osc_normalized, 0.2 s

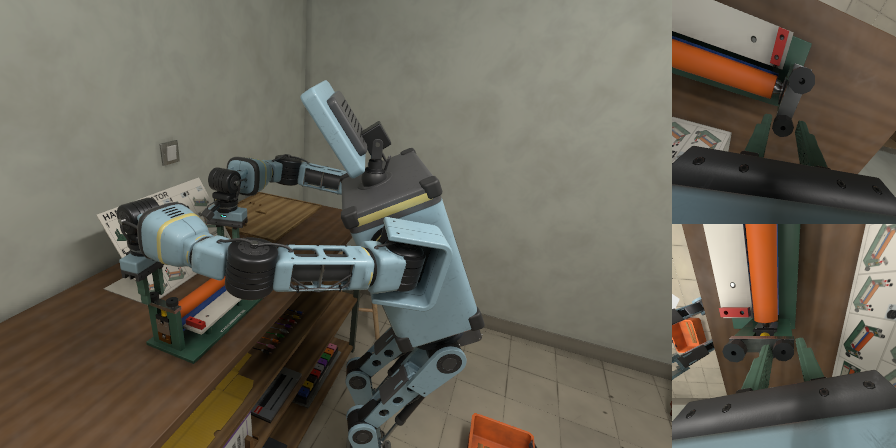R 533 -49 159, 0 0 -100, 99 -16 0, 34. L 648 229 159, 1 0 -100, 29 96 0, 34. Base. Camera 226 1009 719, -2 -91 -41, -100 0 5

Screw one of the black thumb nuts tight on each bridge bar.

[-0.002, -0.003, -0.002, -0.013, -0.007, 0.614, 0.39, -0.001, 0.000, -0.001, 0.002, -0.001, 0.615, 0.38, 0.000, 0.000, 0.000]
